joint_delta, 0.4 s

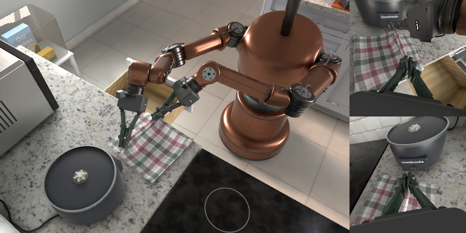R joints 99 50 -37 62 63 -66 10, 1019 -266 986, 77 26 -58, 32 -95 0, 2. L joints 120 23 -65 72 64 -62 44, 852 -240 987, 63 -48 -62, -61 -79 0, 2. Torso joints 115. Camera 1342 188 1817, -50 -35 -79, -56 83 -1

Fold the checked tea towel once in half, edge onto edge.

R477516504485513489475503 L495441490441500522479503
